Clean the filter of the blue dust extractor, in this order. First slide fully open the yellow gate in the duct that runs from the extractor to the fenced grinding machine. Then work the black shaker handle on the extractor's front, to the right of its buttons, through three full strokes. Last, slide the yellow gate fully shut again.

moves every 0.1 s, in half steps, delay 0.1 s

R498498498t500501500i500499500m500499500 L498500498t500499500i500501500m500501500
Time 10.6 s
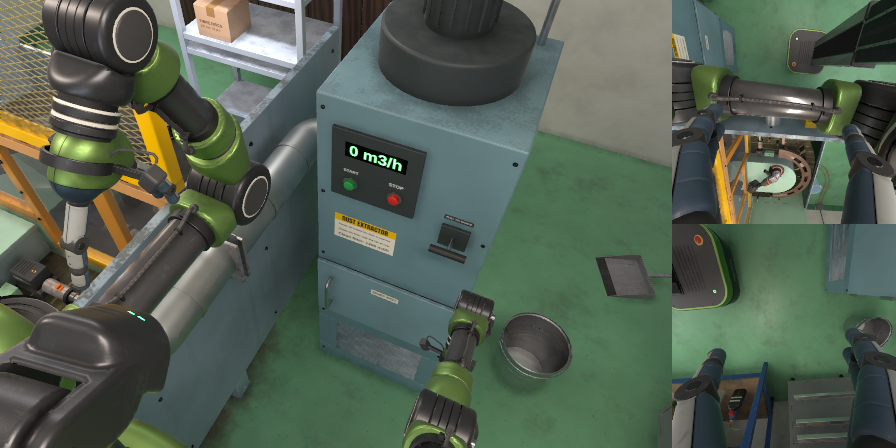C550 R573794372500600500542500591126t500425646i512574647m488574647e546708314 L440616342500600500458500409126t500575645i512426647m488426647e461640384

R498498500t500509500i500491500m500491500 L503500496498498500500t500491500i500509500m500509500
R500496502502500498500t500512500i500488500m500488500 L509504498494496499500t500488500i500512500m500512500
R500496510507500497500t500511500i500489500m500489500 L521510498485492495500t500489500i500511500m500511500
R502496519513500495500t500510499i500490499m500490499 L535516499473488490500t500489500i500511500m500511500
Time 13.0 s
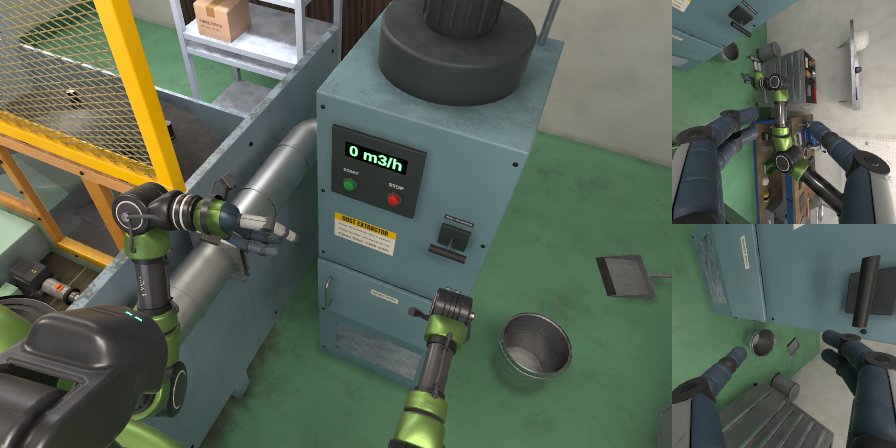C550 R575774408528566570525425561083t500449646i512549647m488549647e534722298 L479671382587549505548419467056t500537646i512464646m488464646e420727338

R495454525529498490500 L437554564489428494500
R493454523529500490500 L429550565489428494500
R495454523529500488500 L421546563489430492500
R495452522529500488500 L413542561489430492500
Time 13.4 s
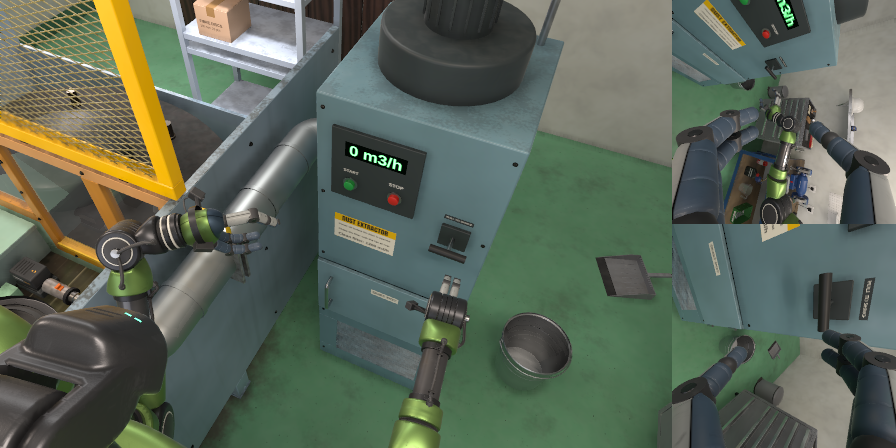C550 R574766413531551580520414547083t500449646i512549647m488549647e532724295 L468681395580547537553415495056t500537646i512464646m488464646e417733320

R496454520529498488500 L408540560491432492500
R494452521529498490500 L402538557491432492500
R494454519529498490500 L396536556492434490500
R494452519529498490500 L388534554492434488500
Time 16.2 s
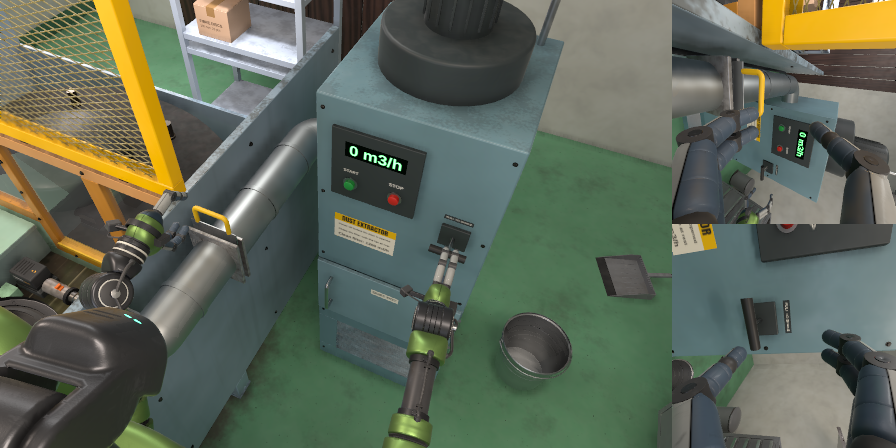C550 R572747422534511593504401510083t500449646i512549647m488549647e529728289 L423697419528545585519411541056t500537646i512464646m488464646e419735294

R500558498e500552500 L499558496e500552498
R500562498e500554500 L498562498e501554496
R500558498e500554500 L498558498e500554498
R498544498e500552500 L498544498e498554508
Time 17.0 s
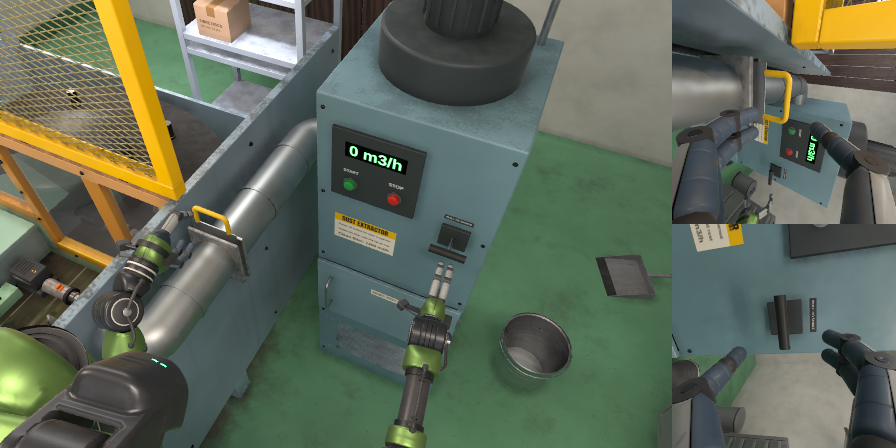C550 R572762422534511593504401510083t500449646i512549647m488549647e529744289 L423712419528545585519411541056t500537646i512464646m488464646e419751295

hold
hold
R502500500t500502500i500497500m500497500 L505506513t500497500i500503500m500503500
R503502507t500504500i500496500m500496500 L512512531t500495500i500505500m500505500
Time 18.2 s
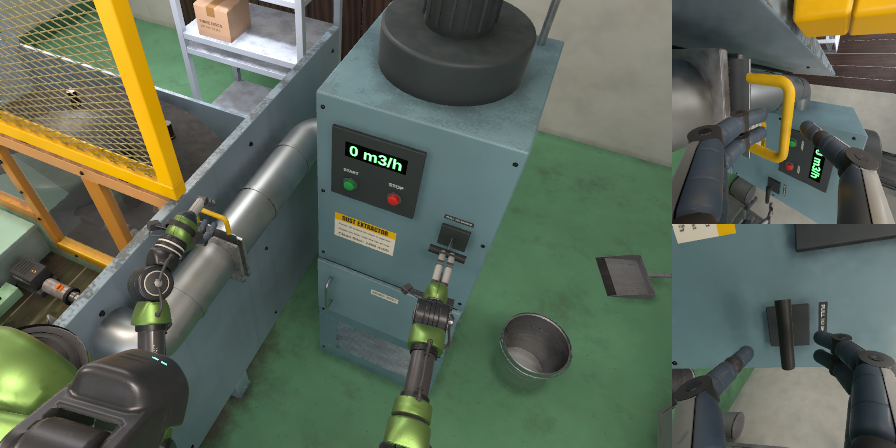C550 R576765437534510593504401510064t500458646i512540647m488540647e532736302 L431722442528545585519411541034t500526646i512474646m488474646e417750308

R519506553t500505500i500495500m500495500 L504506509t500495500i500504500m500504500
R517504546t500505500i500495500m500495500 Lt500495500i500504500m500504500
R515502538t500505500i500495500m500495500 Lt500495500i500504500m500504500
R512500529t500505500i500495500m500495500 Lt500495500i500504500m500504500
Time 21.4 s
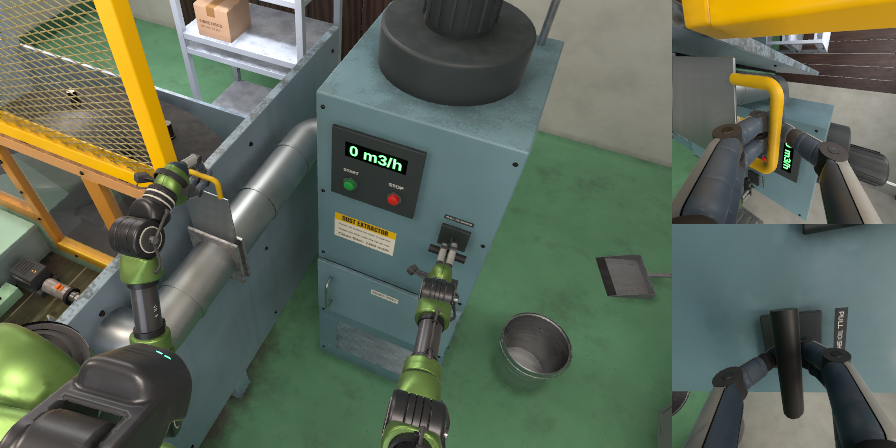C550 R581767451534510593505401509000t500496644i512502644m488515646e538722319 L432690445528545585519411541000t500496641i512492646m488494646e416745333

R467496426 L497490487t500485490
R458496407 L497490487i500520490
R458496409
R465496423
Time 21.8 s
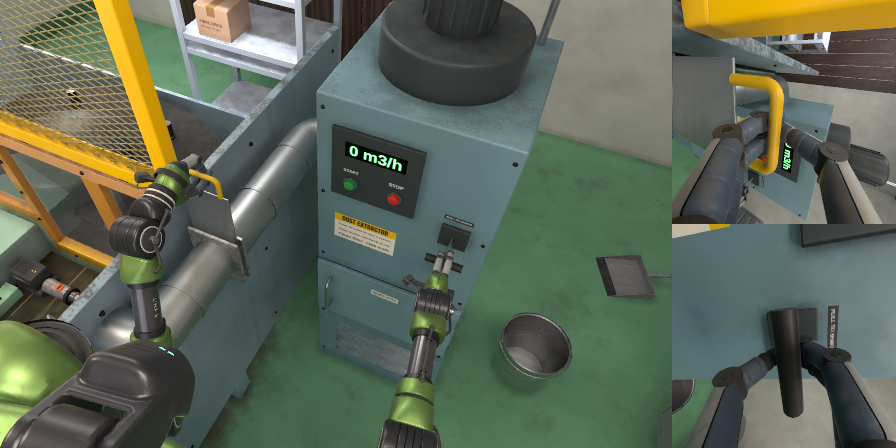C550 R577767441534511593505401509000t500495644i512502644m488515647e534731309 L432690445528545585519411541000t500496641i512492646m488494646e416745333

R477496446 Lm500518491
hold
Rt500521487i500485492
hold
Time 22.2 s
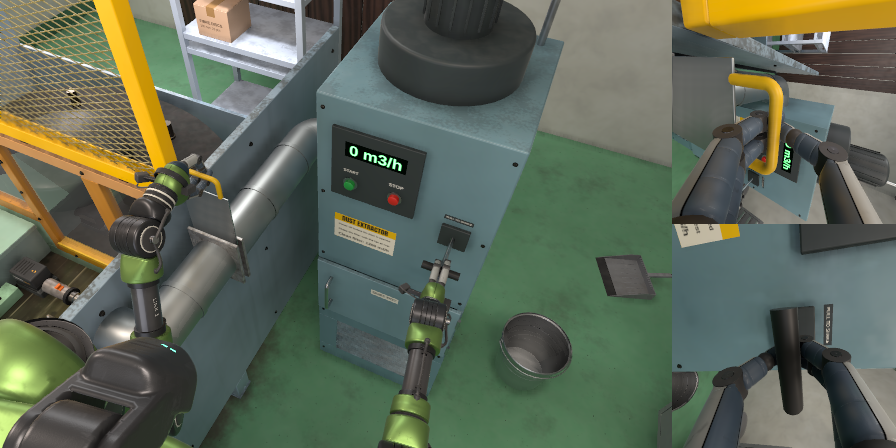C550 R575767436535511593505401509000t500495644i512503645m488515647e532737301 L432690445528545585519411541000t500495641i512492646m488494646e416745333

hold
R496496491
R506496511
R520496541
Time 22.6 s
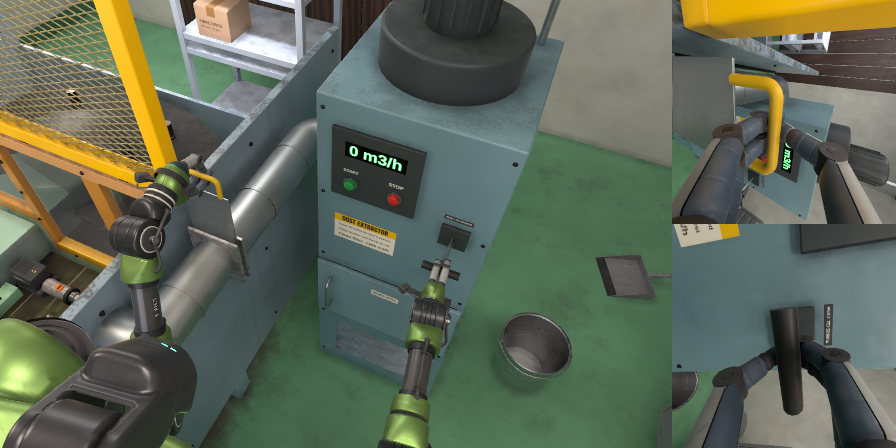C550 R575767437535511593505401509000t500495644i512503645m488515647e532737301 L432690445528545585519411541000t500495641i512492646m488494646e416745333

R532498564
R532496564
R525496548
R513496523
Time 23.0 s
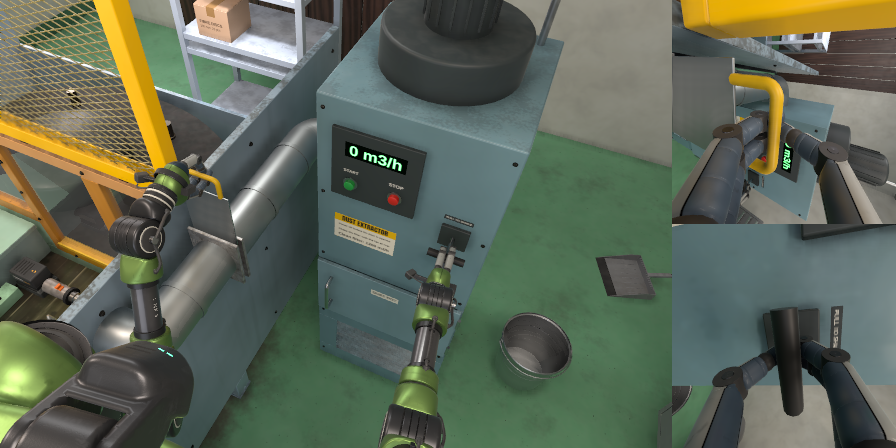C550 R580767449535510593505401509000t500495644i512502645m488515647e536727314 L432690445528545585519411541000t500495641i512492646m488494646e416745333

R504496503
R492496478
R482496457 L499490487
R467496426 Li500519491
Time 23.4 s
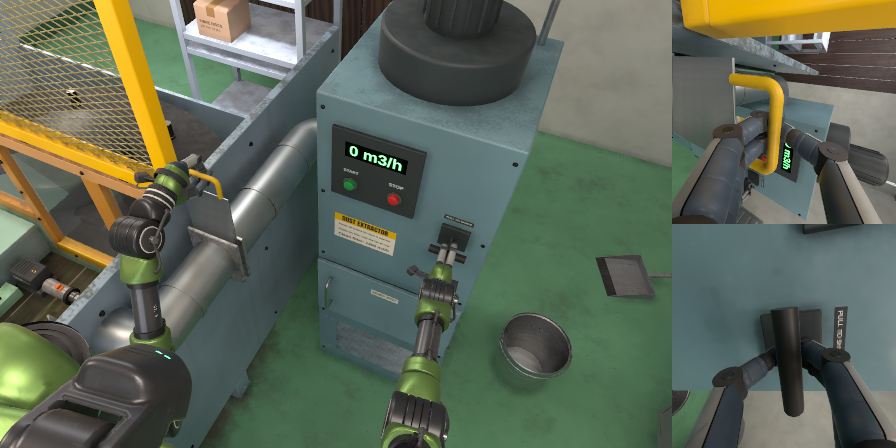C550 R581767450535510593505401509000t500496643i512502645m488515647e538722318 L432690445528545585519411541000t500495641i512492646m488494646e416745333

R455496403
R455496403500498498500 L495490487
R462496420
R475496446
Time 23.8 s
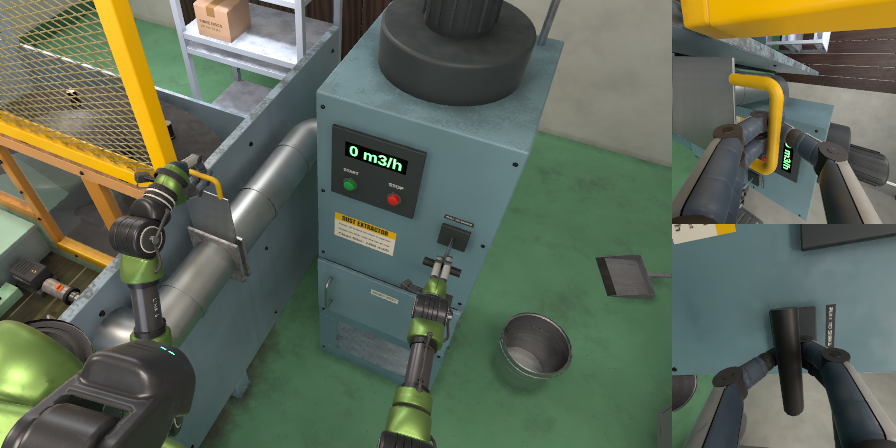C550 R575767438534511593505401509000t500496644i512502645m488515647e533735305 L432690445528545585519411541000t500495641i512492646m488494646e416745333

R485496466
R494496489
R504496511
R520496543
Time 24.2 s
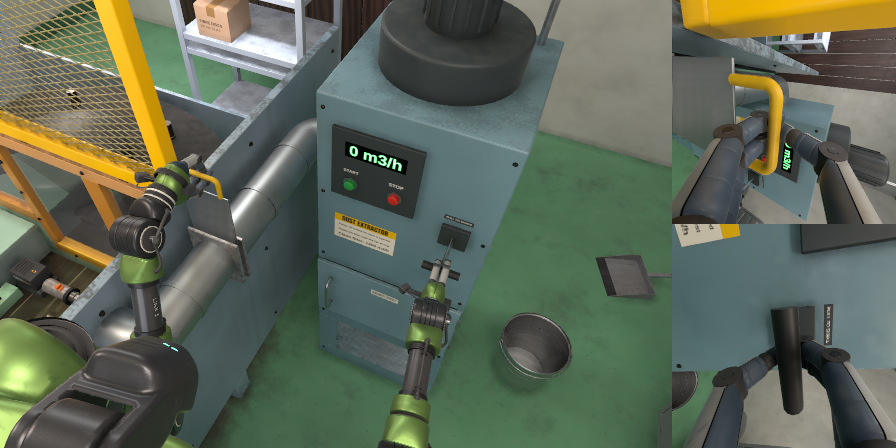C550 R575767437535511593505401509000t500495644i512503646m488515647e532737301 L432690445528545585519411541000t500495641i512492646m488494646e416745333

R531496568 L497490487
R531496566
R525496548
R512496523
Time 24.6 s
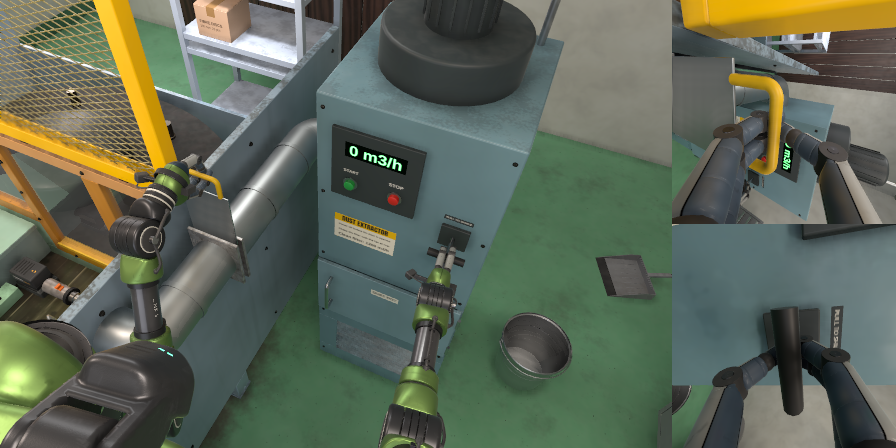C550 R580767449535510593505401509000t500496644i512503645m488515647e536727314 L432690445528545585519411541000t500495641i512493647m488494646e416745333

R502496502
R492494480 L499490487
R482494457
R467496426
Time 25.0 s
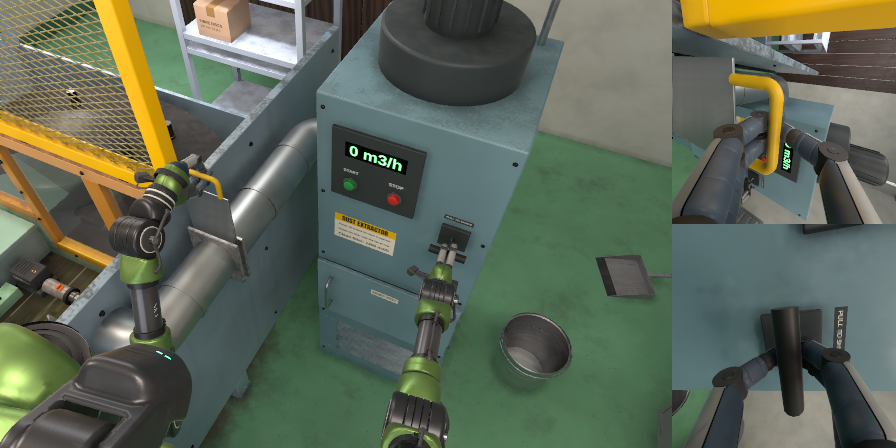C550 R581767450534510593505401509000t500496643i512502645m488515647e538722318 L432690445528545585519411541000t500495641i512493647m488494646e416745333

R455496403 L497490485
R455496405
R462496420 L495490487
R473496445
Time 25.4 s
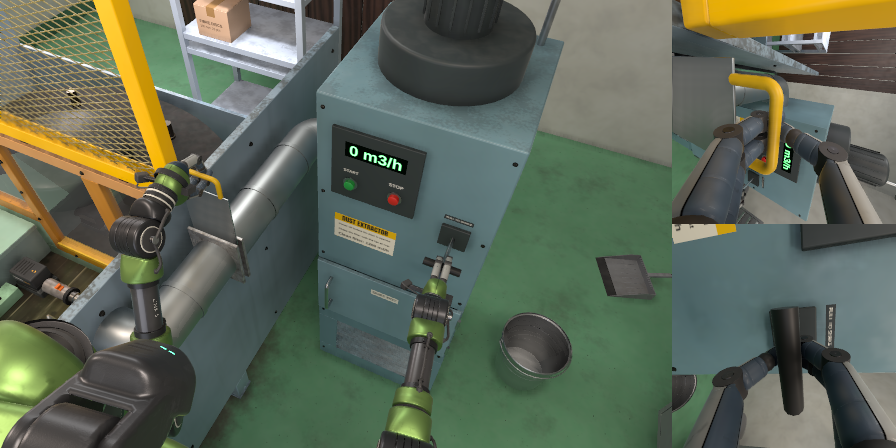C550 R575767438534511593505401510000t500496643i512503645m488515647e533735305 L432690445528545585519411541000t500495641i512493647m488494646e416745333

R483496466
R494496491
R503496513 Lt500486491
R520496543
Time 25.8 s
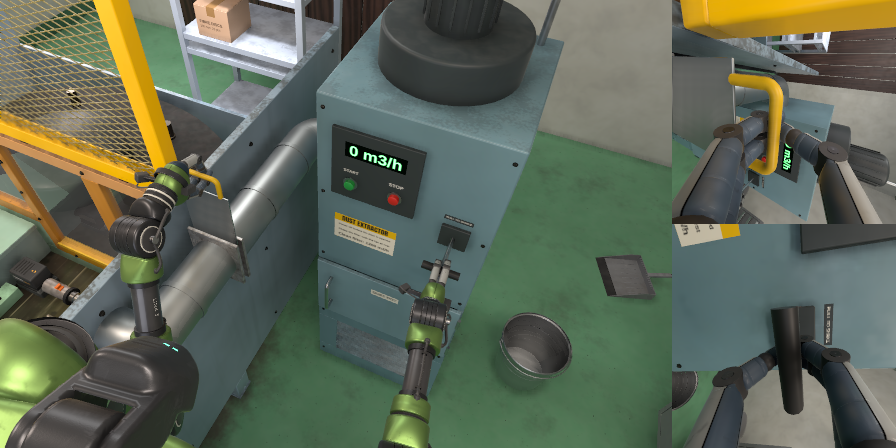C550 R575767437535511593505401509000t500496644i512503646m488515647e532737301 L432690445528545585519411541000t500495641i512493647m488494646e416745333

R531496566 L497490487
R528496559
R520496541
R508496518
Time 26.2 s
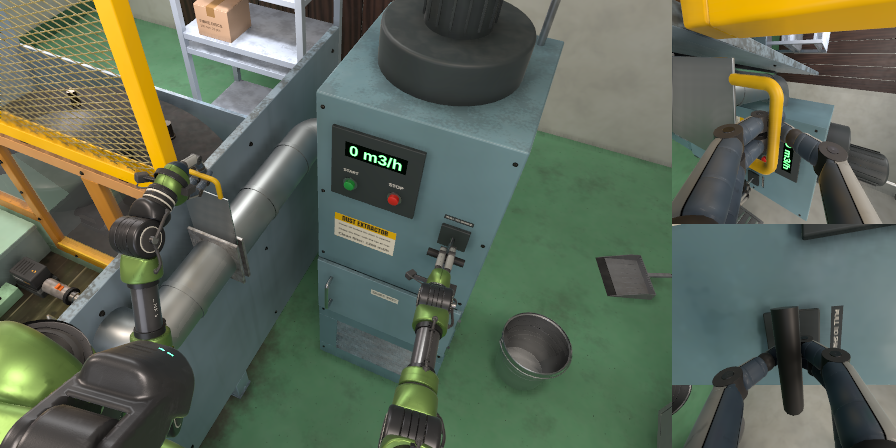C550 R580767448535510593505401509000t500496644i512503645m488515647e536727314 L432690445528545585519411541000t500495641i512493647m488494646e416745333

R503496507
hold
R499494496
hold
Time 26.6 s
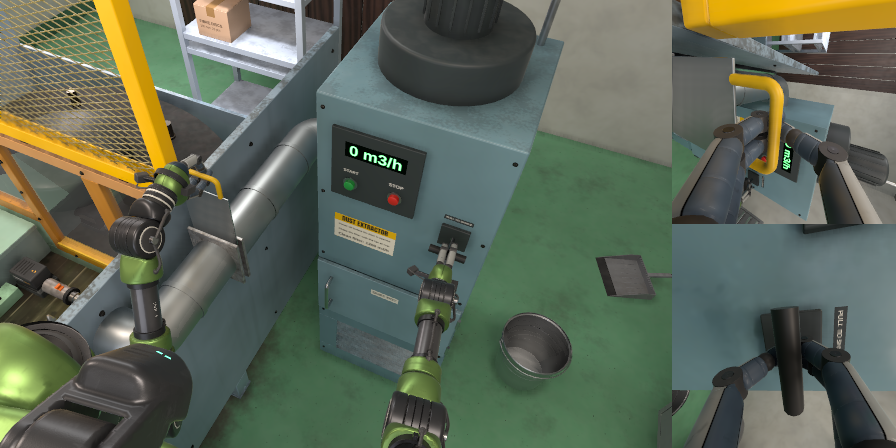C550 R581767450535510593505401509000t500496643i512503645m488515646e538722318 L432690445528545585519411541000t500496641i512493647m488494646e416745333

hold
hold
Rt500510494i500493496m500489496 L499502487
R498494491t500501500i500499500m500499500 L498520489
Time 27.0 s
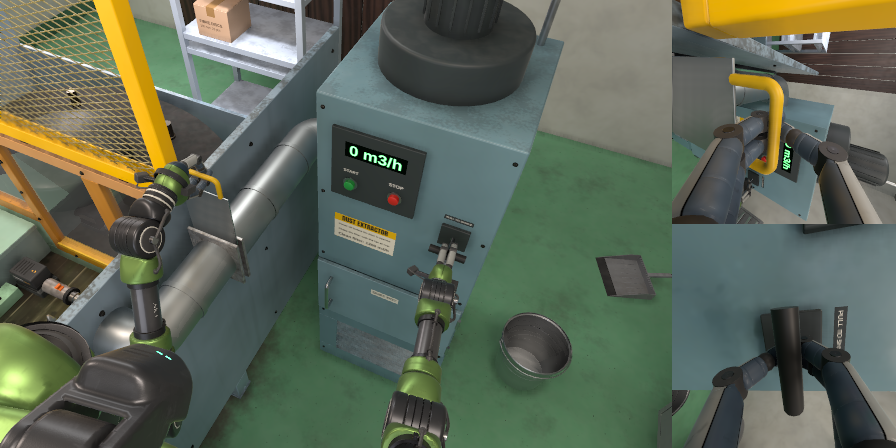C550 R581767450534510593505401509000t500496643i512503645m488515646e538722318 L432690445528545585519411541000t500496641i512493647m488494646e416745333

R494494489t500498500i500501500m500501500 L498552489
R493494484t500498500i500502500m500503500 L498584491i500518490m500517491
R489494473t500497499i500503499m500504500 L498608491t500483489
R484492460t500491500i500511500m500508500 L498614491
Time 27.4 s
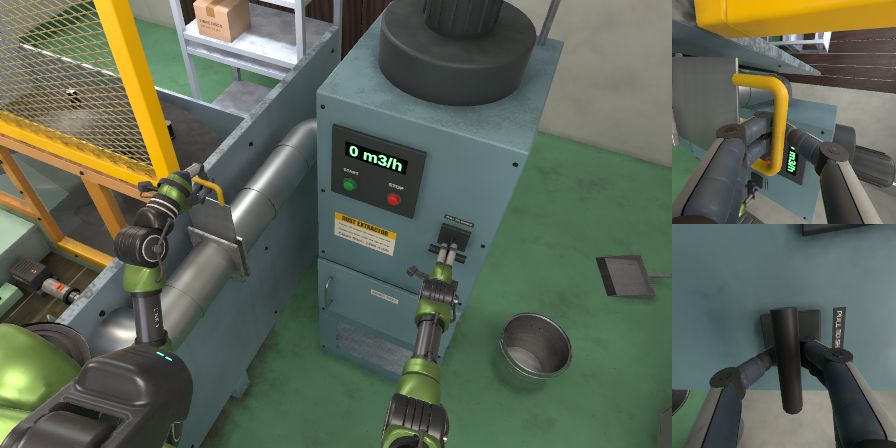C550 R581767450534510593505401509002t500492644i512507646m488517647e538723318 L432698445528544585519411540000t500497642i512496646m488497645e416747327

R479492443t500479501i500517499m500516500 L498608491
R476490430t500473500i500525497m500522500 L498594491
R472490419t500464499i500531496m500526500 L498572491
R472488419t500474500i500530498m500522500 L498554491i500516491
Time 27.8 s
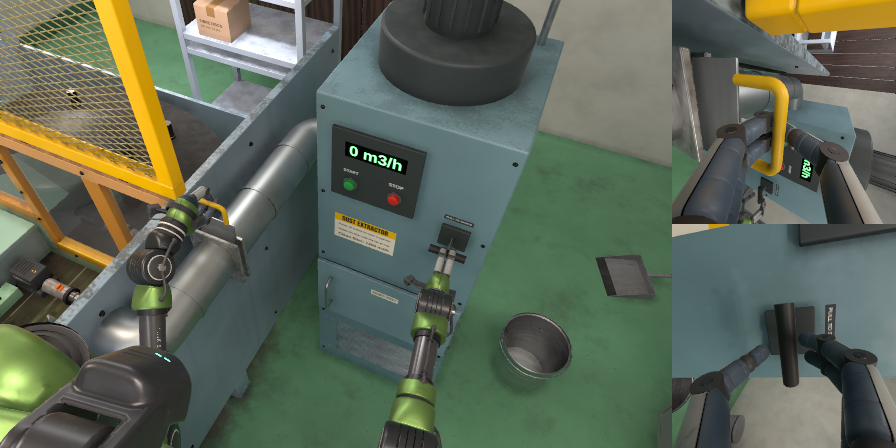C550 R577766440534511593505401510044t500470645i512528646m488534647e535731309 L432715445528544585519411540000t500497642i512496646m488497645e417749316

R472490420t500486500i500516500m500513499 L498540491t500483489
R473490423i500504501m500503499 L498530491
R476490432t500501501i500498502 L498524491
R478490440m500498500 L498520491
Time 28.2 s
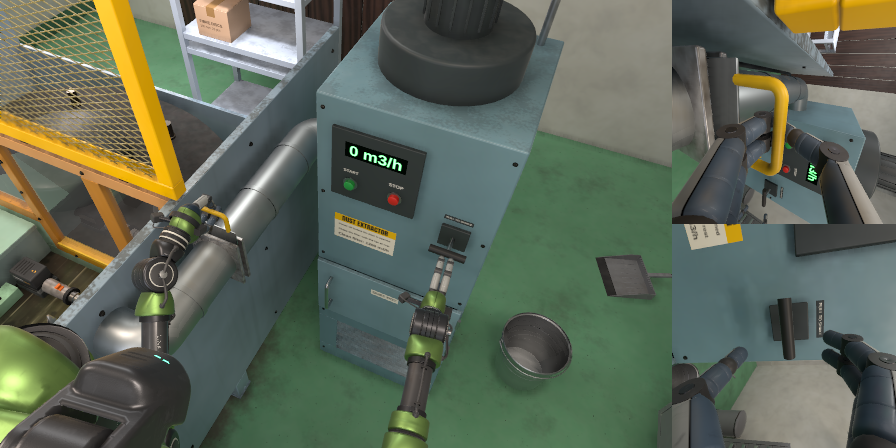C550 R573765427534511594505401510081t500451645i512549646m488549646e530740295 L432721445528545585519411541000t500497642i512496646m488497645e417750313

R485492456 L498516491
R488494469 L498516491
L498514491
L498514491
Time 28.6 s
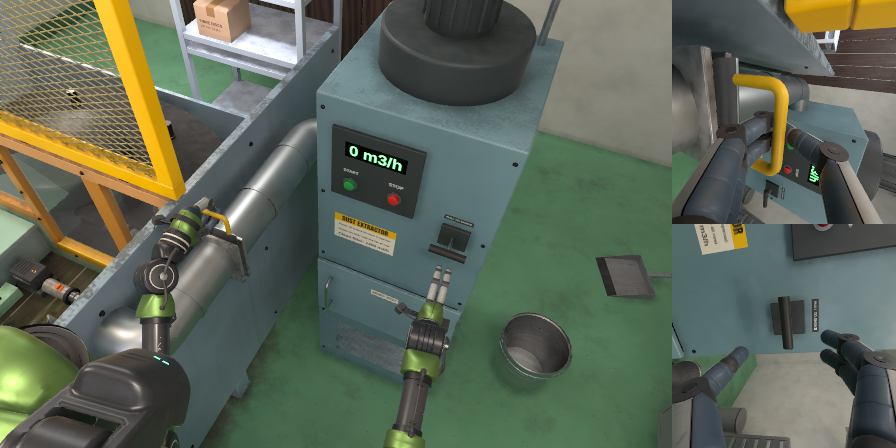C550 R570764420534510594505401509079t500452646i512548647m488548646e528744287 L432722445528544585519411541000t500497642i512496646m488497645e417750312

L498514491
hold
hold
hold
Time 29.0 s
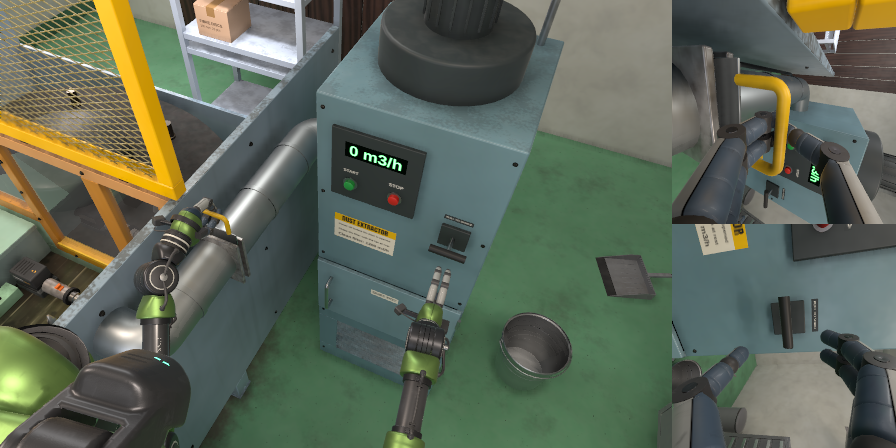C550 R570764420534510594505401509079t500452646i512548647m488548646e527745286 L432723445528544585519411540000t500498642i512497645m488497645e417750312

hold
hold
R496496497
hold
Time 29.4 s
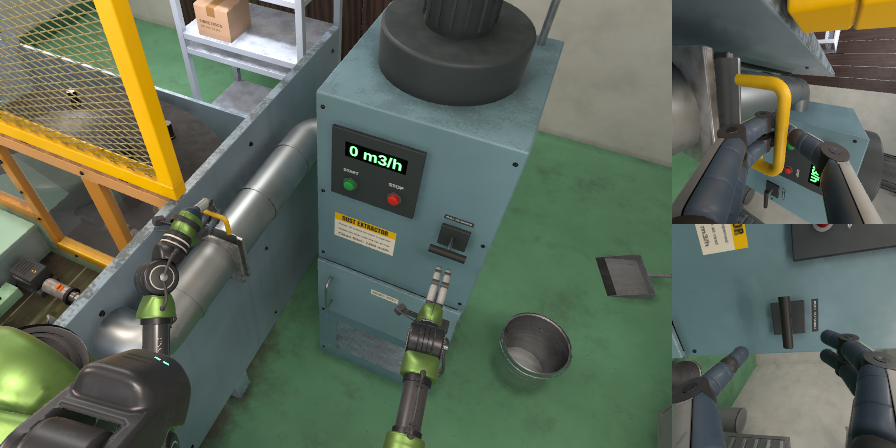C550 R570764420534510594505401509079t500452646i512548647m488548646e527745286 L432723445528545585519411541000t500498642i512497645m488497645e417750312

hold
hold
L499510494t500483489m500514492
L497508493t500496496i500503497m500502497
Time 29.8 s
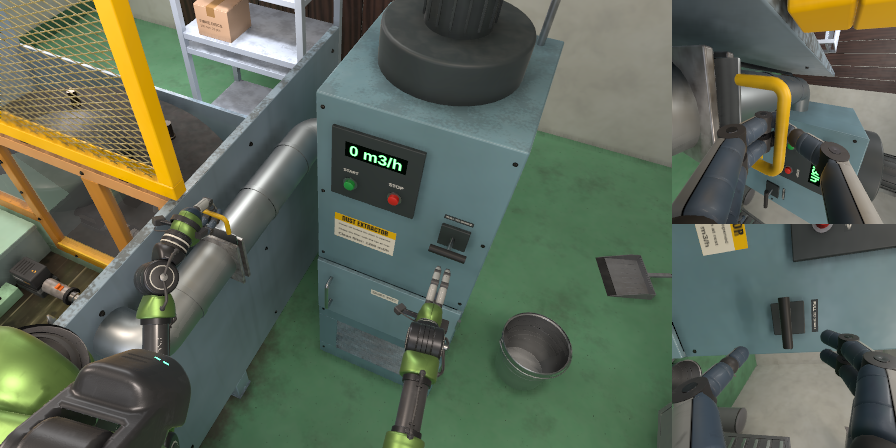C550 R570764420534510594505401509079t500452646i512548647m488548646e527745286 L432723445528545585519411541000t500498642i512497645m488497645e417750312

L497504493t500518503i500485501m500485501
L497500493t500538504i500463501m500463501
L496494489t500545504m500465502
L495490485t500532501i500472501m500472501
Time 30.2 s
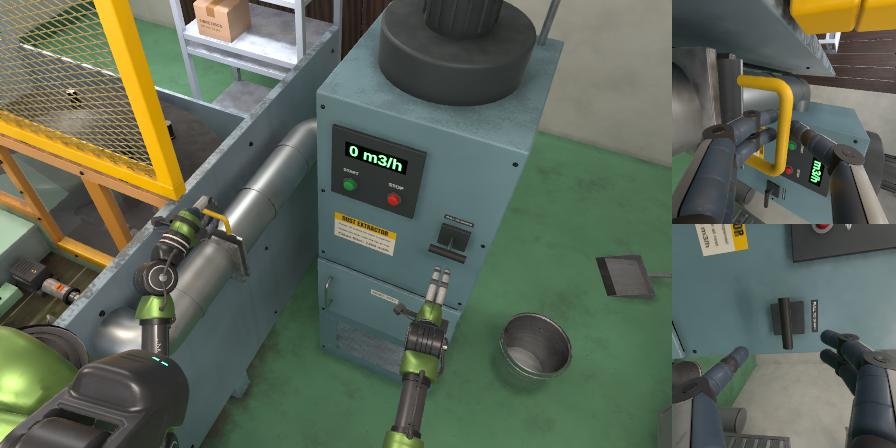C550 R570763420534510594504401509079t500452646i512548647m488548646e527745286 L431723444528545585519411541026t500521646i512477647m488478647e417750311

L493484474
L490476461i500494500
L485460446t500501500
L480446432
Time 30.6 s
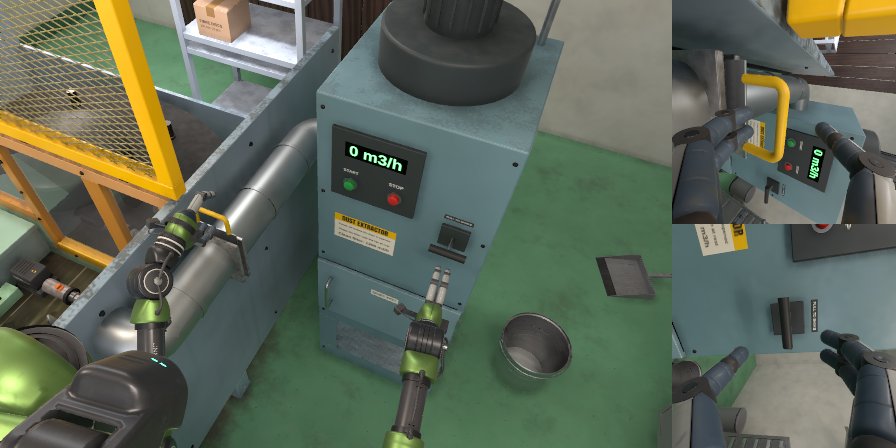C550 R570764420534510594505401509079t500452646i512548647m488548646e527745286 L430720440528545585519411541068t500544645i512458647m488458647e417750309

L477428426
L475422423
L480422432
L483432445
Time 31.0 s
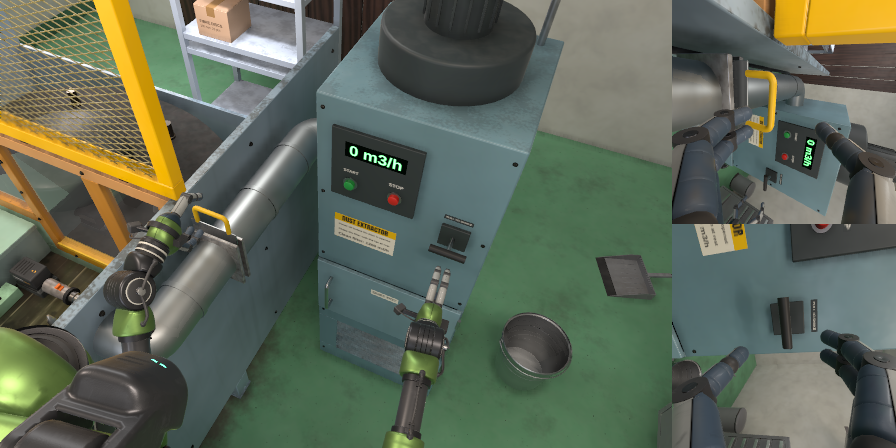C550 R570763420534510594504401509079t500452646i512548647m488548646e527745286 L426708428528545585519411541069t500544646i512457647m488458647e417751305

L488450461
L491464474
hold
hold
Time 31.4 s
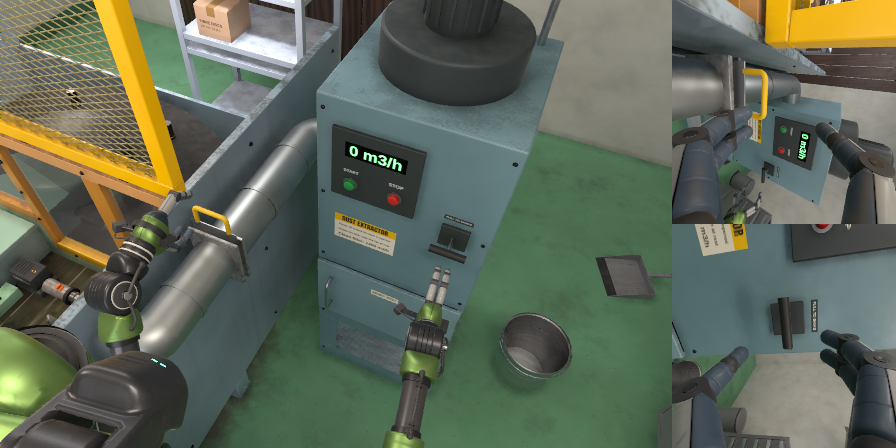C550 R570763420534510594505401509079t500452646i512548647m488548646e527745286 L424700421528545585519411541069t500544646i512457647m488458647e417751306

hold
L501498496
hold
hold
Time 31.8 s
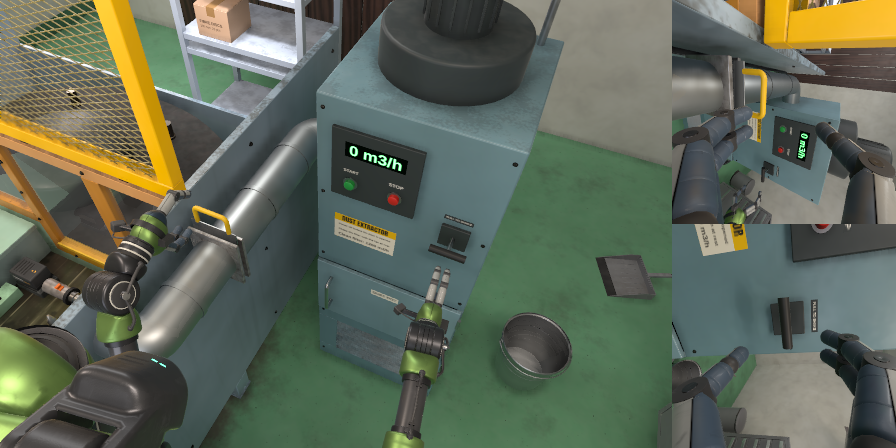C550 R570763420534510594504401509079t500452646i512548647m488548646e527745286 L424699421528545585519411541069t500544646i512457647m488458647e417751306

hold
hold
hold
hold
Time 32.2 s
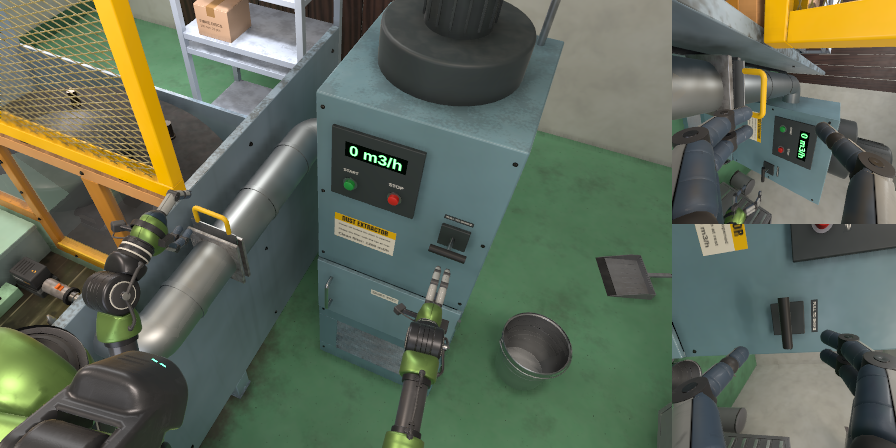C550 R570763420534510594505401509079t500452646i512548647m488548646e527745286 L424699421528545585519411541069t500544646i512457647m488458647e417751306

hold
hold
hold
hold
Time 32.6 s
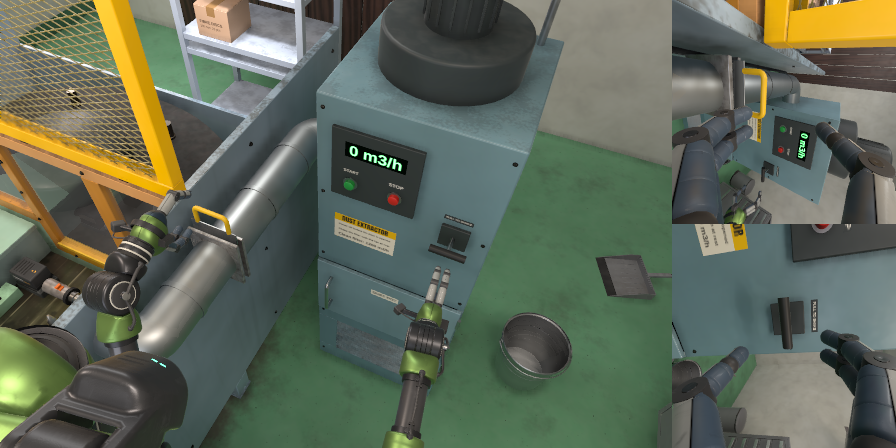C550 R570763420534510594505401509079t500452646i512548647m488548646e527745286 L424699421528545585519411541069t500544646i512457647m488458647e417751306

hold
hold
hold
hold
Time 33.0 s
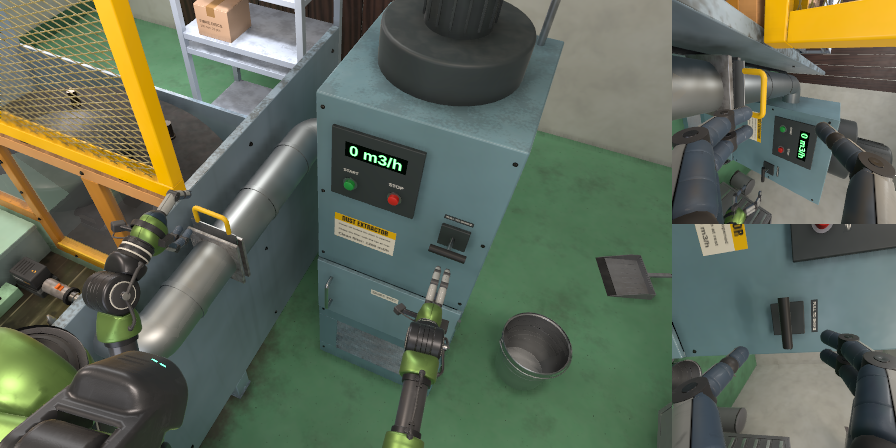C550 R570763420534510594505401509079t500452646i512548647m488548646e527745286 L424699421528545585519411541069t500544646i512457647m488458647e417751306

done
